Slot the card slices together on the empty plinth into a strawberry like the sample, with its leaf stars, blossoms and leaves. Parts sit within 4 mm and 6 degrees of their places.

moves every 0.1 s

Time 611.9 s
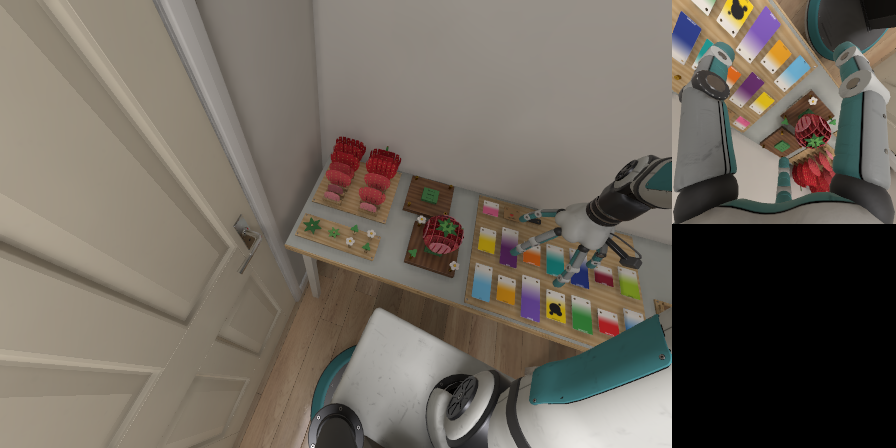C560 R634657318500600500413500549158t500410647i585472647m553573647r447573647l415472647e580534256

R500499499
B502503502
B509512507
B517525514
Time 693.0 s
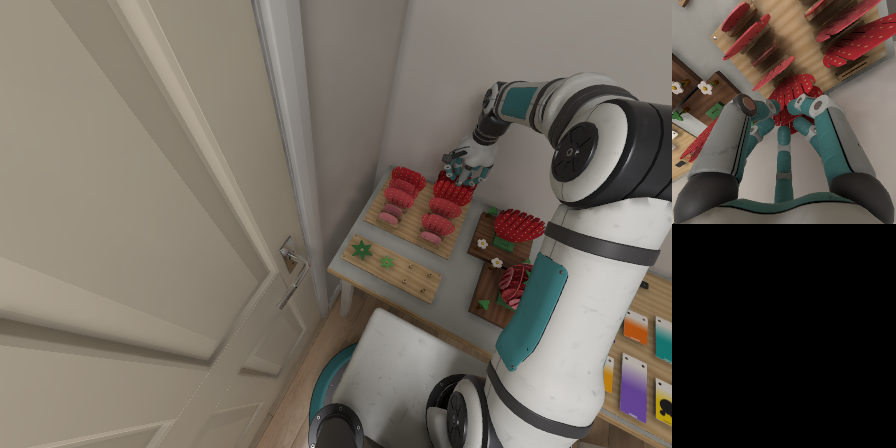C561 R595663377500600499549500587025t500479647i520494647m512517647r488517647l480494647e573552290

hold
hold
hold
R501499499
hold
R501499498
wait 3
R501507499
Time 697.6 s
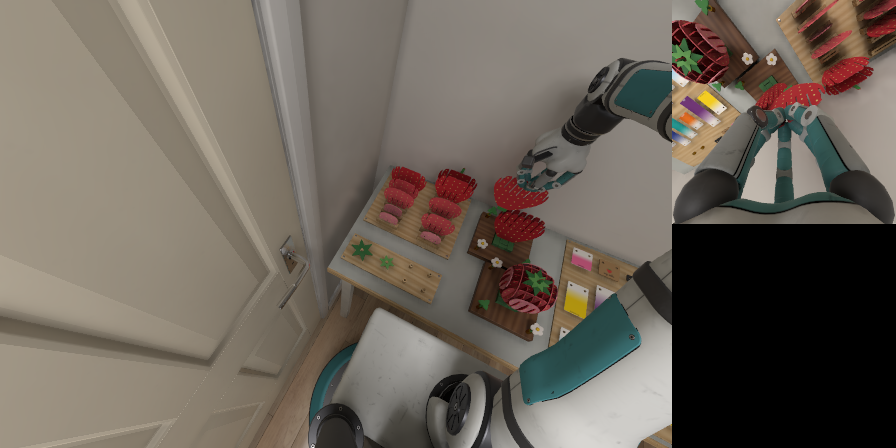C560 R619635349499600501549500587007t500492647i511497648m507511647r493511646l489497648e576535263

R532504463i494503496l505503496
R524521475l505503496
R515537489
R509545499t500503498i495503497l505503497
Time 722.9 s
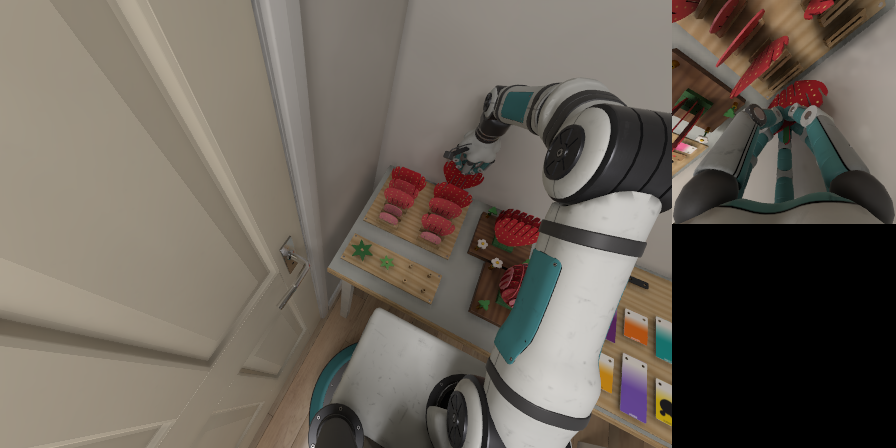C561 R603667388508599512555486582009t500490647i509498647m507512647r493512646l491498648e575556293

R509476488499517502500
R511479486499518502500
R512480484500519502500
R513481483500519502500t500503498i495502497l506503497
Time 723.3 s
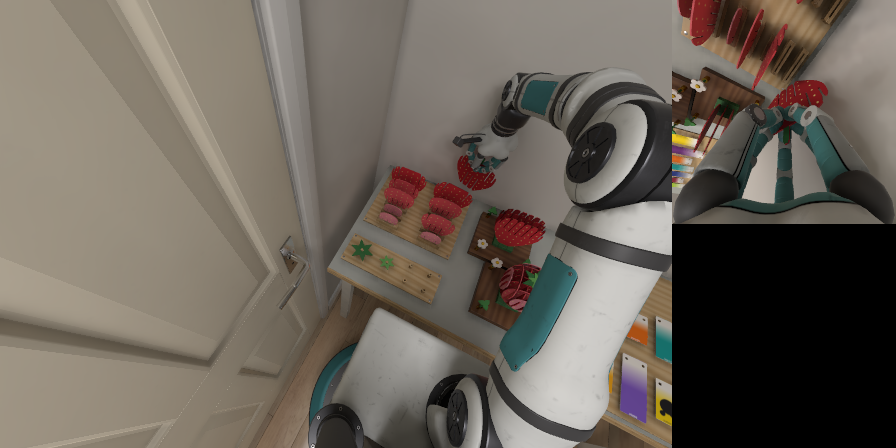C561 R607657382507599509576488564009t500490647i510498647m507512646r493512646l491498648e576551288

R513481483500518502500
R513482483499518502500
R513483483499518502500t500503498i496503497l505503496
R514484482499518501500
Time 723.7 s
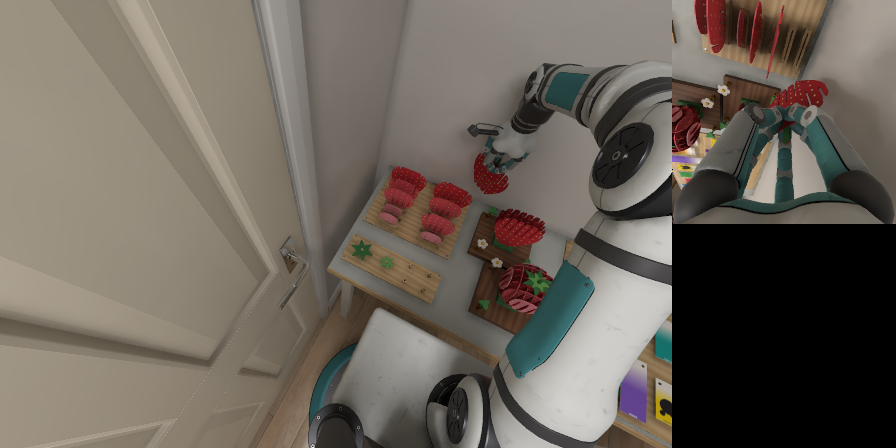C561 R613650375507600507591491541010t500490647i510498647m507512646r493512646l491498648e577547283

R514484482499518501500
R513484482500518502500
R514484481500518502500
R515485481499518502500
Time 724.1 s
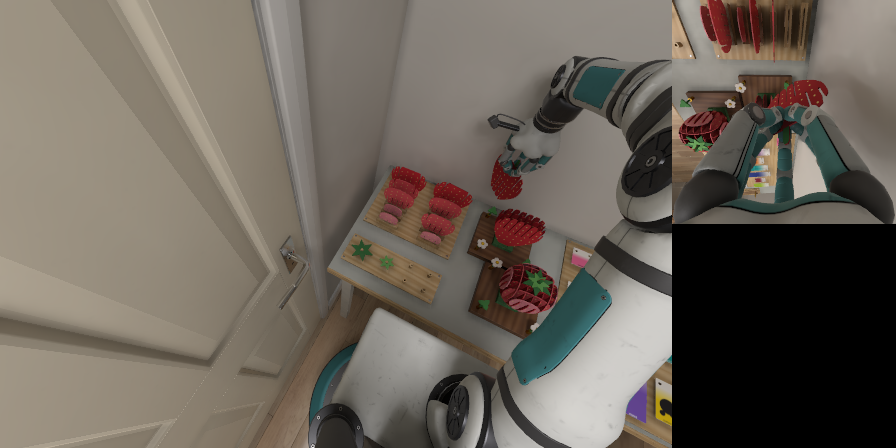C561 R619642367505600504599494510009t500490646i510498647m507512646r493512646l491498647e578543277

R515486481499519502500
R515487481499519502500l505504497
R515487480500518502500i497503497
R515487480500518502500t500502498l504504497
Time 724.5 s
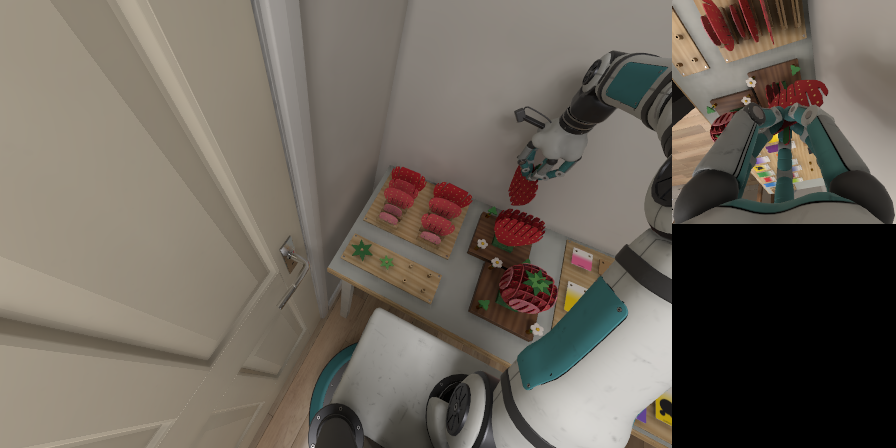C561 R626637358503600502598498481009t500490646i510498647m507512646r493512646l491498647e579541272

R515488480499518502500
R516489480499518501500
R516491479499518501500
R515496479500515502500
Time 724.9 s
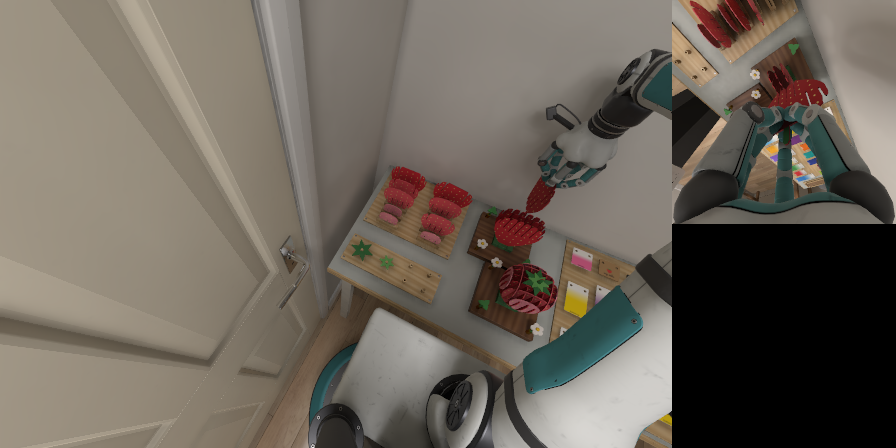C560 R633633350501600501590499455010t500490645i510498646m507512646r493512646l491498647e581539268

R514505481500509501500
R511510486500504500500
R505511493
R501508497
